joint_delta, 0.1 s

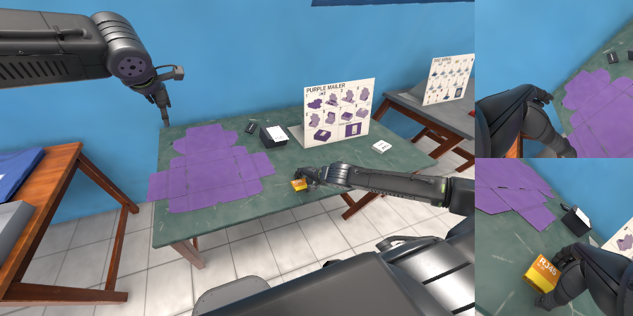R joints -8 87 -27 117 34 -33 58, 415 -390 802, 0 0 -100, 100 1 0, 65, tips 13 0 105, 18 78 105, 3 78 105, -11 78 102, -23 79 90. L joints 128 25 -114 96 88 -67 71, 566 61 1127, 0 0 -100, -100 0 0, 81, tips 13 10 103, 18 -89 104, 3 -90 105, -11 -90 102, -24 -88 86. Torso joints 703. Base. Camera 129 -24 1372, 65 -18 -74, -27 -96 0

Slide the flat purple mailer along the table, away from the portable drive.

R510585505542541511539500t500500500i500501500r500501500l500501500 L500500500500500500500500 B500500500
